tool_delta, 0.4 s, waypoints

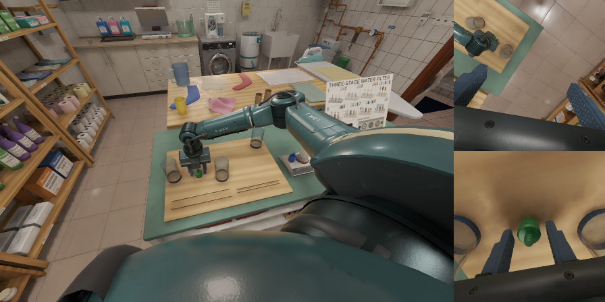R -121 528 390, -1 100 0, 98 1 21, 44. L -242 -5 222, 0 100 0, -82 0 -57, 110. Base. Head -34 46. Camera 564, 0 72 70, 100 0 0

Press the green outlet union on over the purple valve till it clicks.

R500500503500500500500 L500500500 B500500500 E501499
